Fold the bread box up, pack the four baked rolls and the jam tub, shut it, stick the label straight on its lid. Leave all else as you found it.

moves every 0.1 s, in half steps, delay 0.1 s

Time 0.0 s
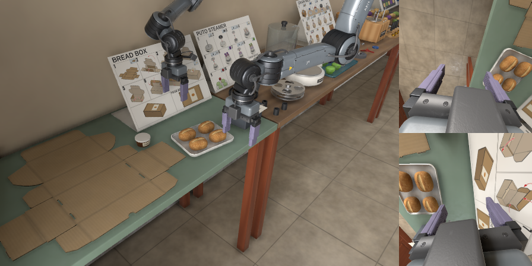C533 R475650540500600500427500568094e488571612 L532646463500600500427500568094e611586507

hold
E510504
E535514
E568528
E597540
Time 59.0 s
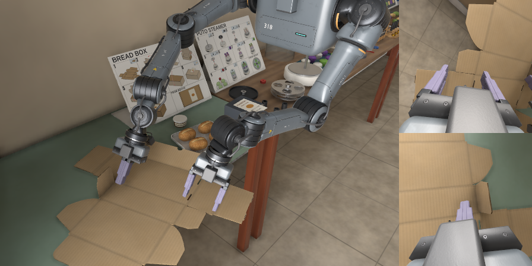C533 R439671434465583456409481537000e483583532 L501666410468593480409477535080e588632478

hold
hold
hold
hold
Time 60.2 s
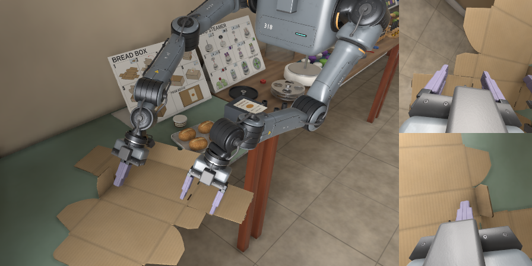C533 R439671433464582456410480538000e487585529 L499666409467592479410476536080e587631477

R493530507 L484562496502502504500
R493526505 L483558498502502504500
R494516503 L476534502
R497512503500502500500 L471508511
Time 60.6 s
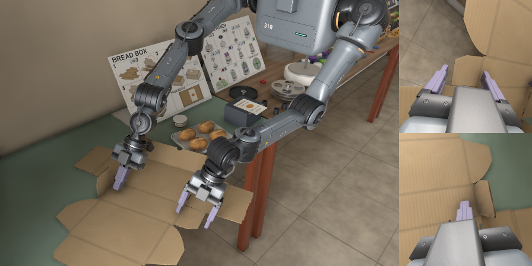C533 R437675434463582456410481539000e490588528 L496679408464591481411473537080e585630477

L478484512499500499500
R500512506 L489462506498500496500
L489452506497500494500
L483452509497500494500
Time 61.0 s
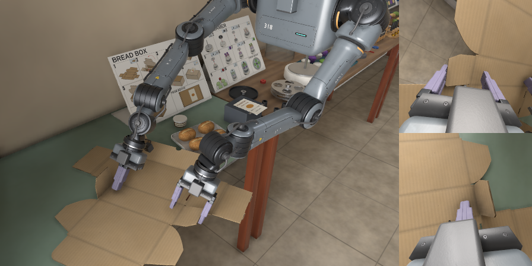C533 R437675434463582456410481540000e491588528 L492674410466592480411475537080e583628476

L475448512497500500500
L467448515497500509486
L465460517498498511500
L467470515498498511467
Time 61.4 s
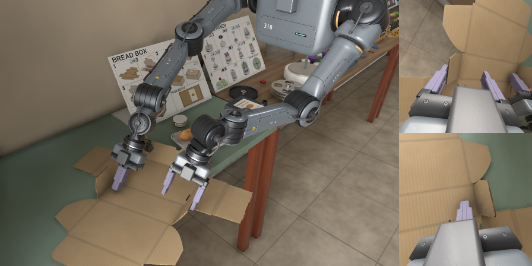C533 R437675434463582456410481540000e490588528 L486663413464591478411473537080e580625476

L468484514499498516500
L467498515501496520500
L461518518499496516500
L456534521496498507500
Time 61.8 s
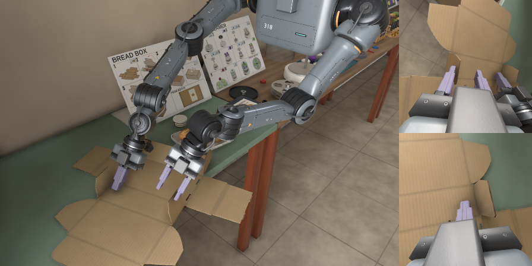C533 R437675434463582456410481540000e490588528 L478661415454585476414463535047e578625479

L460548520494498503500
L469554515494498503500
L485536510
hold
